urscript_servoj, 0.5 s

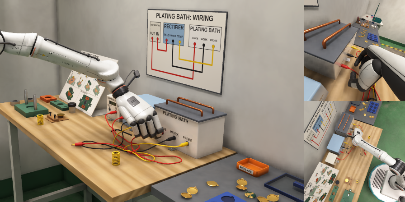R joints 20 28 85 -56 52 89, 729 -336 841, 35 0 -94, -1 -100 -1, 13, tips 24 42 155, 25 91 157, 9 62 105, -14 57 93, -31 56 83. Torso joints 318. Base. Camera -62 -1312 1323, 61 75 -26, 78 -62 2
servoj([0.3482, 0.4909, 1.4757, -0.9768, 0.9000, 1.5551])
rq_move(231)
set_thumb([0.024, 0.042, 0.155])
set_index([0.025, 0.091, 0.157])
set_middle([0.009, 0.062, 0.105])
set_ring([-0.014, 0.057, 0.093])
set_little([-0.031, 0.056, 0.083])
set_torso([0.318])
set_base([0.000, 0.000, 0.0000])

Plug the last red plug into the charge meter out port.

servoj([0.3645, 0.4502, 1.4929, -0.9097, 0.8665, 1.4316])
set_index([0.025, 0.091, 0.156])
set_middle([0.008, 0.063, 0.104])
set_ring([-0.014, 0.057, 0.094])
set_little([-0.030, 0.055, 0.084])
set_base([0.000, 0.000, 0.0001])
